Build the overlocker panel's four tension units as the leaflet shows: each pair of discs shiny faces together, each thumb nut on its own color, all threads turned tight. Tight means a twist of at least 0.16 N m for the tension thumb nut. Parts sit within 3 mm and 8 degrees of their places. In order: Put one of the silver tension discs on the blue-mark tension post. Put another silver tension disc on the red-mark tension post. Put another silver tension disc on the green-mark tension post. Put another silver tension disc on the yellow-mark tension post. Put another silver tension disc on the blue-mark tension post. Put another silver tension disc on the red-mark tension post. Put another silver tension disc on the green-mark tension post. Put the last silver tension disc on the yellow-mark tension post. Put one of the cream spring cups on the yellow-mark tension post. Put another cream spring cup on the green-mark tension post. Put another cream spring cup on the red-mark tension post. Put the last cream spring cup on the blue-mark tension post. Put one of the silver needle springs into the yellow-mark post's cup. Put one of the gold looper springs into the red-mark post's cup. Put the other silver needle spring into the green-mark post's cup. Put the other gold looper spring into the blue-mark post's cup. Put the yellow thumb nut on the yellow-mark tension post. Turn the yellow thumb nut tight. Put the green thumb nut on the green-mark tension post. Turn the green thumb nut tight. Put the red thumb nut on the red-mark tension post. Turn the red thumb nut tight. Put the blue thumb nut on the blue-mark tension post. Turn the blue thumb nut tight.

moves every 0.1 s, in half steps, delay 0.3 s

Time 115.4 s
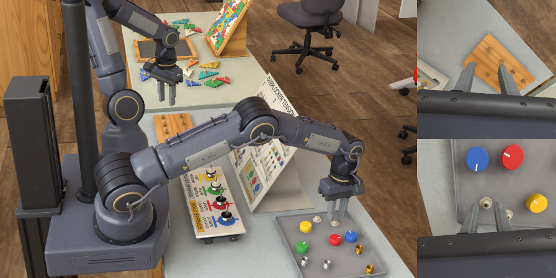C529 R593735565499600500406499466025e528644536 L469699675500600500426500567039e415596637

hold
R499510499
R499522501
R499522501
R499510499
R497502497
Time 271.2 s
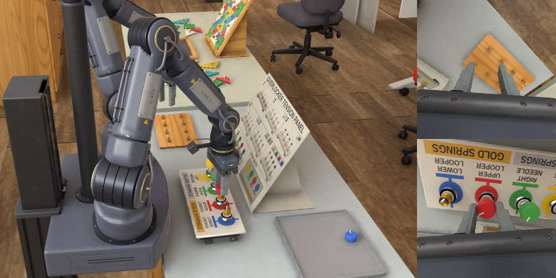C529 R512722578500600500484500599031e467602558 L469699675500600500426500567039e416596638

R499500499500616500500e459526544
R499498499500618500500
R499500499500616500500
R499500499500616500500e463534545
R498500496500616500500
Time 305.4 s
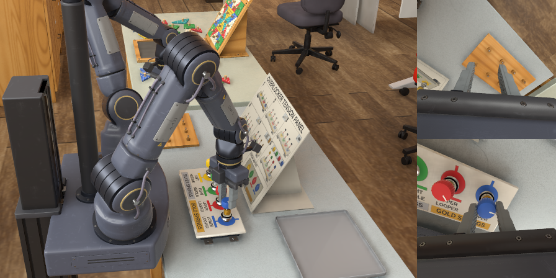C529 R516721560500600500561500421031e492600518 L469699675500600500426500567039e416596638

R500498500500508500500
R499498499500546500500
R499498499500588500500
R499498499499610499500
R499498499499618499500e473490538
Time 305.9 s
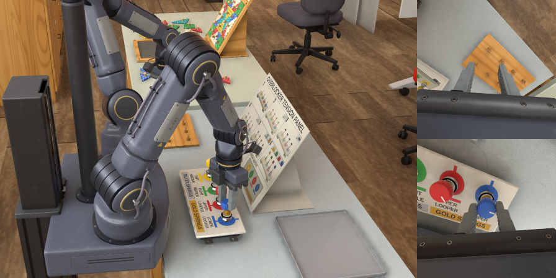C529 R516721560500600500551500414031e492600519 L469699675500600500426500567039e416596638

R499498499500620500500
R499498499500616500500
R499498499500618500500e473494540
R499498499500616500500
R499498499499616501500
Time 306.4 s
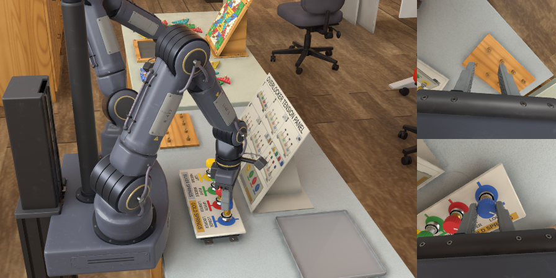C529 R516721560500600500454500411031e486598527 L469699675500600500426500567039e416596638

R499498499499616501500
R497498497500616500500e471500542
R497498497500616500500
R497498497499616501500
R497498497499616501500
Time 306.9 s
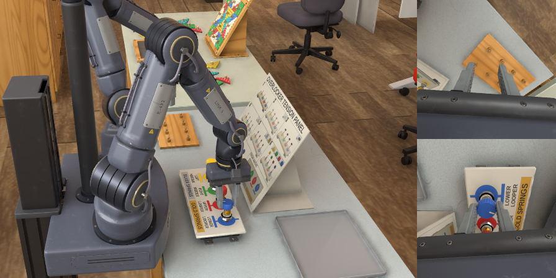C529 R516721560500600500400500494031e479597537 L469699675500600500426500567039e416596638

R496498499500618500500e467510549
R497498500500618500500
R497498500500616500500
R496498499500618500500
R497498500500618500500e467520552
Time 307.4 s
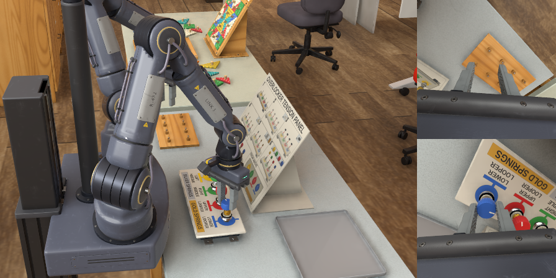C529 R516721560500600500444500583031e472599549 L469699675500600500426500567039e416596638

R497498500500618500500
R497498500500614500500e468528555
R497498500500616500500
R497498500500616500500
R497498500500616500500e470536552
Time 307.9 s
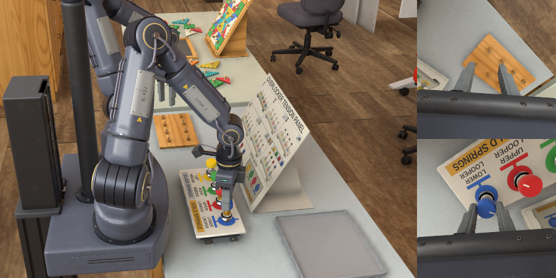C529 R516721560500600500543500590031e464604562 L469699675500600500426500567039e416596638

R497498500500618500500
R497498500500616500500e473544552
R497498500500618500500
R497498500500618500500
R499498499500618500500e480546542
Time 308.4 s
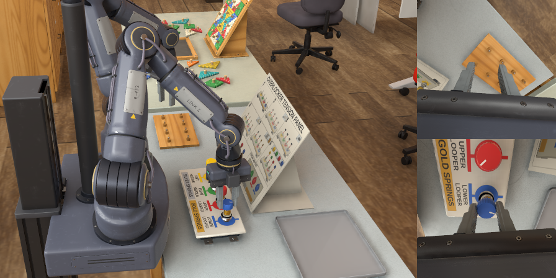C529 R516721560500600500600500500031e457613575 L469699675500600500426500567039e416596638

R499498499500608500510
R499498499500570500508
R499498499500530500500
hold
R499498499500500500500
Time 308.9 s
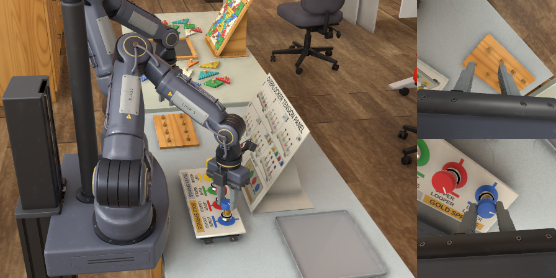C529 R516721560500600500568500427031e453624584 L468699675500600500426500567039e416596638

hold
hold
hold
hold
hold
hold
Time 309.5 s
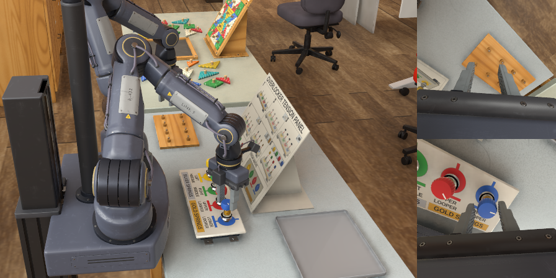C529 R516721560500600500567500425039e453624584 L468699675500600500426500567039e416596638

hold
R498500496
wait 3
R499500499500454500500
R499500499500408500500e511468474
R499498499500382500500
R500498497501384499500e517458461
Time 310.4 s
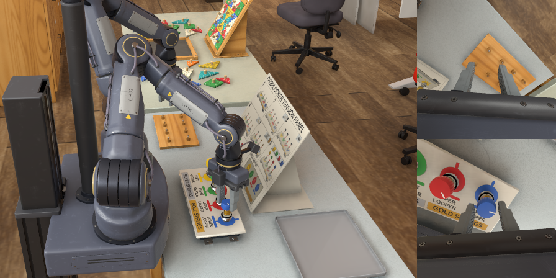C529 R516721560500600500573500432039e453622583 L468699675500600500426500567039e416596638

R499498499501384499500
R499500499500382500500
R499500499500384500500
R501498499500384500500e527466454
R499498499500382500500
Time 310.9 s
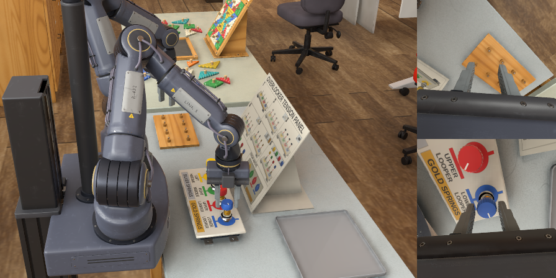C529 R516721560500600500596500529039e458611573 L468699675500600500426500567039e416596638

R499498499500382500500
R499500499500384500500
R500500497500384500500e530478451
R500498497500384500500
R497498497500384500500
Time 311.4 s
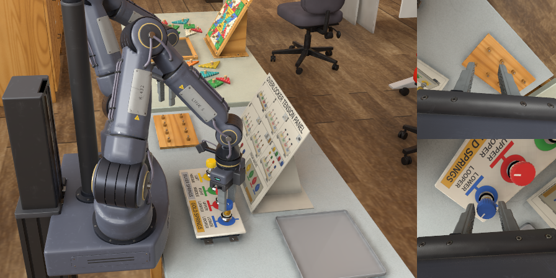C529 R516721560500600500534500594039e466603559 L468699675500600500426500567039e416596638

R499498499500382500500
R500500497500382500500e528488455
R500500497500382500500
R497500497500382500500
R497498497500384500500
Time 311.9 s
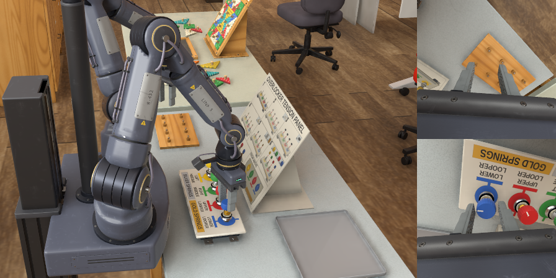C529 R516721560500600500437500577039e473598547 L469699675500600500426500567039e416596638

R499498499500386500500
R499500499500384500500e524500463
R499500499500382500500
R499498499500384500500
R500498497500384500500e525502465
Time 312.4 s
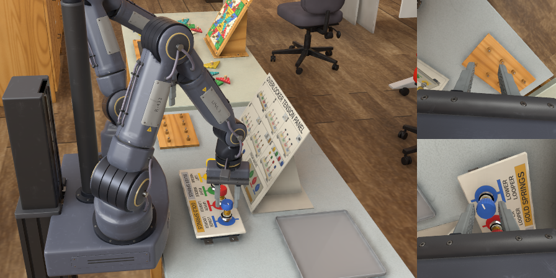C529 R516721560500600500401500485039e481597536 L469699675500600500426500567039e416596638

R500500497500384500500
R499500499500384500500
R499500499500382500500
R497498497501382501500e523508467
R499498499501384501500
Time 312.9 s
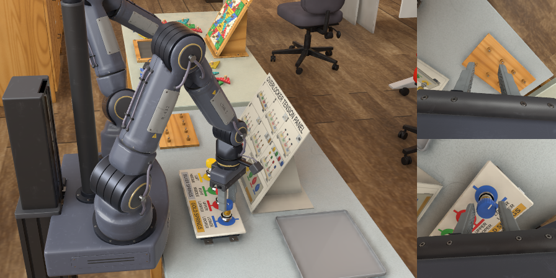C529 R516721560500600499462499407039e487598526 L469699675500600500426500567039e416596638

R499498499500390500500
R499500499501428499500
hold
R499500499500496500500
R499498499500500500482
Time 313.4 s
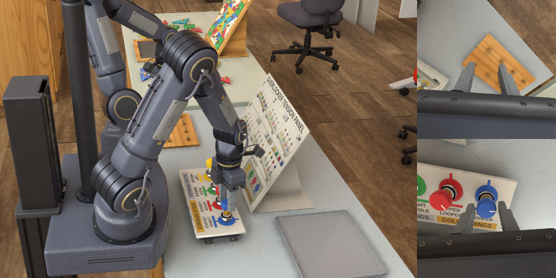C529 R516721560500600500557500418039e492600519 L469699675500600500426500567039e416596638

hold
hold
R499500499
hold
hold
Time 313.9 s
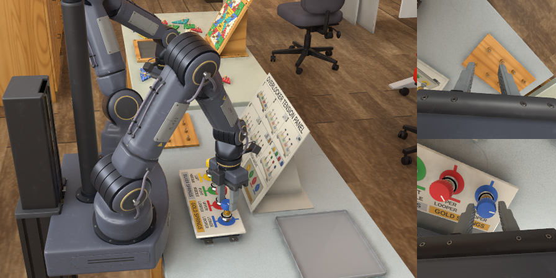C529 R516721560500600500561500421033e492600518 L469699675500600500426500567039e416596638

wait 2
R499500499500546500500
R499500499500592500500
R499500499500616500500e476490537
R499500499500618500500
R499500499500620500500
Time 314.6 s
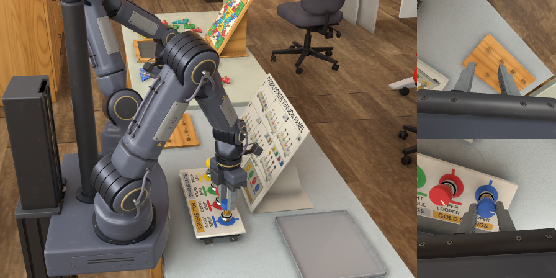C529 R516721560500600500535500406031e491599521 L469699675500600500426500567039e416596638

R500500497500618500500
R500500497500616500500e474496539
R500500497500616500500
R498500496500618500500
R498500496500620500500
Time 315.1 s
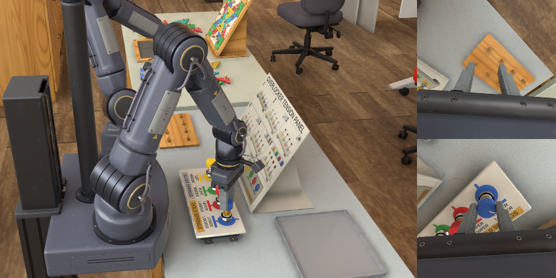C529 R516721560500600500430500428031e485597530 L468699675500600500426500567039e416596638

R498500496500616500500e473500543
R497500497500618500500
R497500497500616500500
R497500497499618501500
R497500497499618501500e469510550
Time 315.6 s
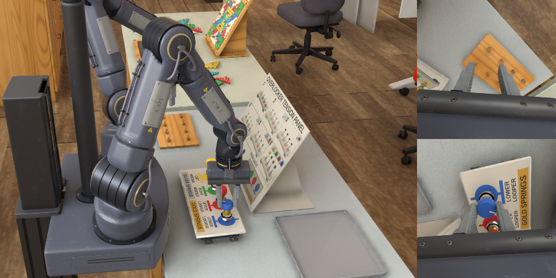C529 R516721560500600500401500514031e478597540 L469699675500600500426500567039e416596638

R497500497500616500500
R497500497500614500500
R497500497500616500500e470518552
R497500497500618500500
R497500497500616500500
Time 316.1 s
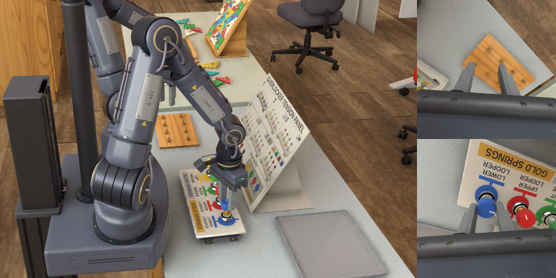C529 R516721560500600500462500592031e471599551 L469699675500600500426500567039e416596638

R497500497500614500500e470528555
R497500497500616500500
R497500497500616500500
R497500497500616500500e472538553
R497500497500618500500
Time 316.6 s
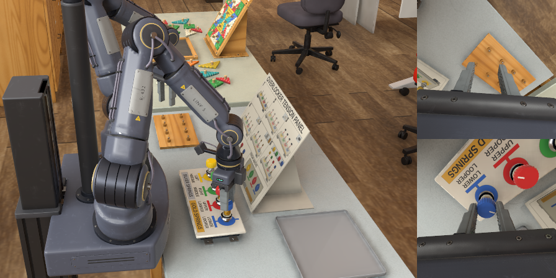C529 R516721560500600500568500573031e462606565 L469699675500600500426500567039e416596638

R497500497500616500500
R499500499500618500500e477546547
R499500499500616500500
R499500499500616500500
R499500499500610500510e484544537
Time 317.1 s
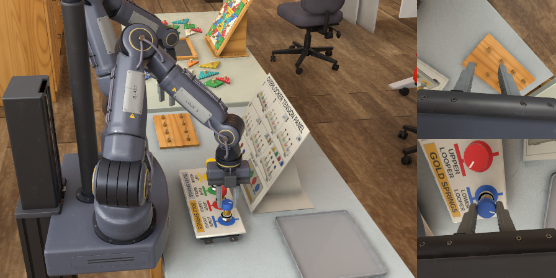C529 R516721560500600500599500489031e456616578 L469699675500600500426500567039e416596638

R499500499500570500508
R499500499500530500500
hold
hold
hold
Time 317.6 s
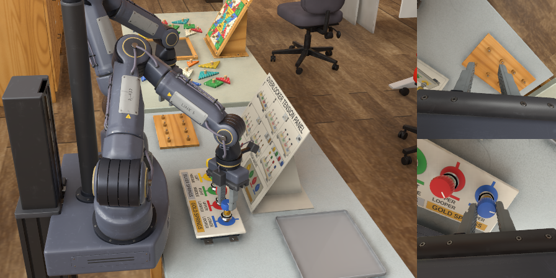C529 R516722560500600500566500425039e453624585 L468699675500600500426500567039e416596638

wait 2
R500500497500454500500
R500500497500408500500e512466473
R499500499500386500500
R497498497500382500500e516458460
R499498499500382500500
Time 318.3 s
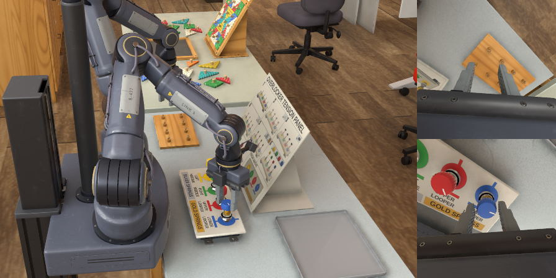C529 R516722560500600500591500457039e454621582 L468699675500600500426500567039e416596638

R500500497500384500500
R499500499501384501500e524462454
R499498499501382501500
R499498499500384500500
R500498497500384500500
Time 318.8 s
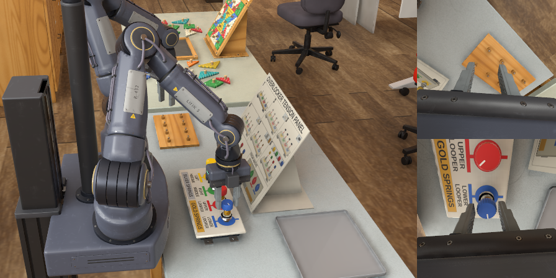C529 R516722560500600500588500548039e460610571 L468699675500600500426500567039e416596638

R500500497500384500500e530472451
R500500497500384500500
R499500499500382500500
R497498497500386500500e530482451
R499498499501384501500
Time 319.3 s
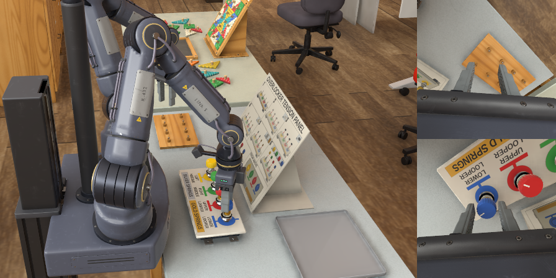C529 R516722560500600500503500600039e467602558 L469699675500600500426500567039e416596638

R499498499500384500500
R500500497500384500500e526490455
R498500496500384500500
R497500497500386500500
R499498499500384500500e526496458
